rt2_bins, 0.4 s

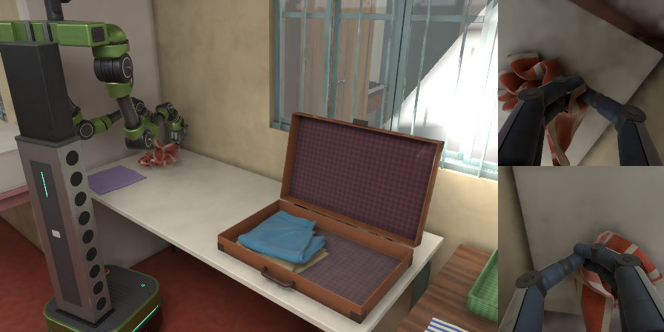R 634 -105 898, 10 -2 -99, -99 14 -10, 0, tips 0 -4 140, 12 0 142, -12 9 145. L 648 120 903, 10 -2 -99, 99 5 10, 0, tips 0 4 141, 12 -5 144, -12 -8 144. Base. Camera -1190 -1469 1699, 82 42 -39, 45 -89 -2

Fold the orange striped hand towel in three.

0 127 127 135 128 127 128 255 128 128 128 128 128 128 128 128 128 126 128 134 128 127 129 255 128 128 128 128 128 128 128 128 128 128 128 128
